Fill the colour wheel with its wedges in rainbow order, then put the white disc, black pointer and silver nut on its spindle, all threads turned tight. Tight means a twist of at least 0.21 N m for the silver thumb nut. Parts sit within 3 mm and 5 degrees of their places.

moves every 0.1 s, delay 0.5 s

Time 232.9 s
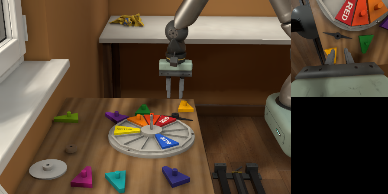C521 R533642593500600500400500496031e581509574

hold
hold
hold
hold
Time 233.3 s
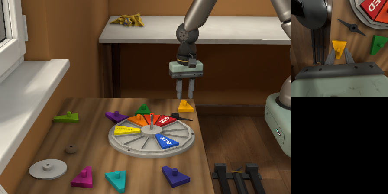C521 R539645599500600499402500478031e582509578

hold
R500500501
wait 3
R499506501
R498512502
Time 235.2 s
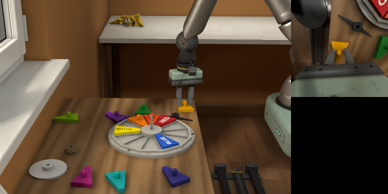C521 R539652600500600500403500477031e578513581

hold
R497491496500504500500
R492482492500511500500
R483477484500522500500
R474477477500532499500
R469478473500537499500
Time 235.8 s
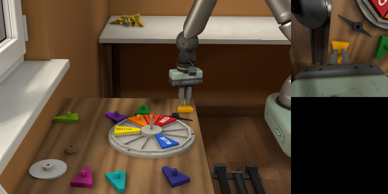C521 R539652600500600500403500477013e578513581

R469481471500539500500
R468484471500541500500
R467487471500541500500
R468491471500540500500
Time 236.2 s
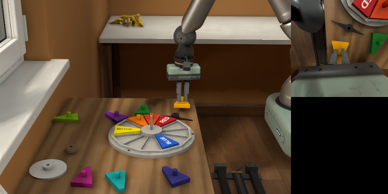C521 R533644595500600500400500503013e579509572

R468493471500541500500e485508470
R468495471500541500500
R468498471500541500500
R468502471500541500500
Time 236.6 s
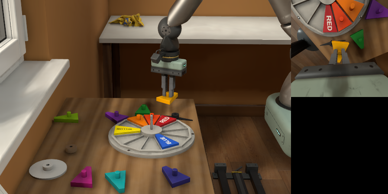C521 R519636582500600500420500559013e574510559

R469508471500539500500
R474515476500534500500
R480521482500526501500
R488521489500515501500
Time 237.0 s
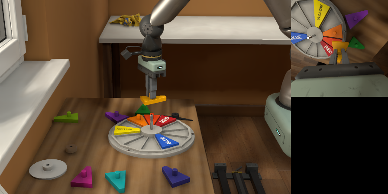C521 R505633569500600500470500595013e567514546

R495516495500507500500
R498508499
R500503501
hold
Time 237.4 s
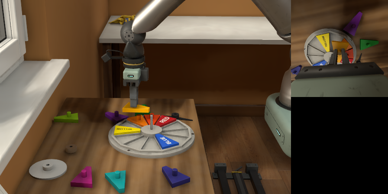C521 R492638558501600500525500597013e558523537

hold
R500503500
R500508500
R500510500
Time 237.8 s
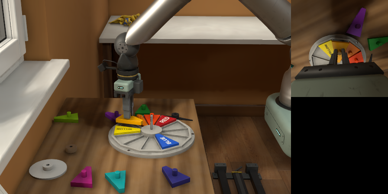C521 R489644555500600500535500594013e555526536

R500510500
R500508500
R500506500
hold
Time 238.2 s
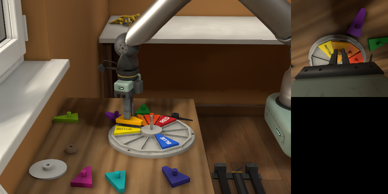C521 R490645556500600500535500594013e555527536

hold
R500501500500500500518
hold
hold
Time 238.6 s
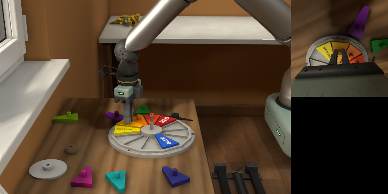C521 R490648556500600500535500594013e553529536

hold
hold
hold
R498491501500499501500
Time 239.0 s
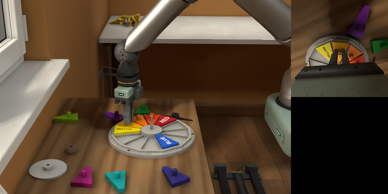C521 R490649556500600500535500594031e553529536

R494481503501496503500
R486477509502489506500
R477478514502482509500
R469483518501477511500
R466489519501474513500
R464495520500473514500
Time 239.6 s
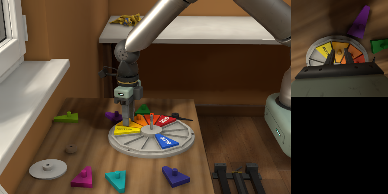C521 R489646556499600500533500594031e555527536

R464497519498473514500
R464501519496473514500
R464504519495473513500e490522553
R463506519494473513500e488532554
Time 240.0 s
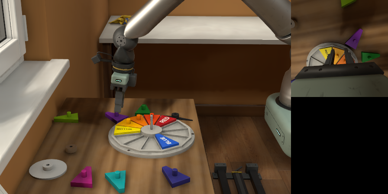C521 R480638561487599501509500600031e556524542

R463508517492473512500
R466509516492475510500
R470510512492479509500
R479511506494486506500
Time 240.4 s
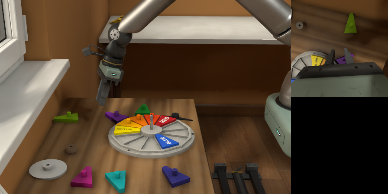C521 R462637571467593486463500593031e552531567

R487510503496493503500
R494505499498497502500
hold
R500500499500500500500
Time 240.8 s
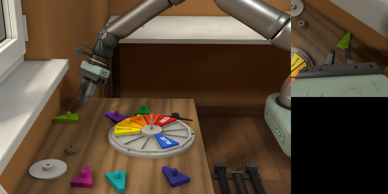C521 R448640578462586465433500574031e548545583

hold
R500500500
R500501500
R497505495
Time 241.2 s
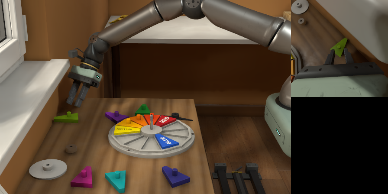C521 R441644580463581455423500564031e544559589

R495511491
R494513491
R495512493
R496509495
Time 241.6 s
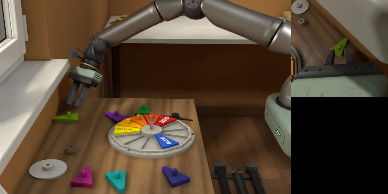C521 R441644580463581455423500564031e544559589

R498505497
hold
hold
R500500500500500500469
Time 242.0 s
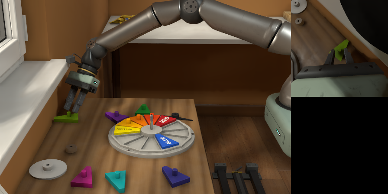C521 R439648577463581455423500564031e542563587

hold
hold
hold
hold
hold
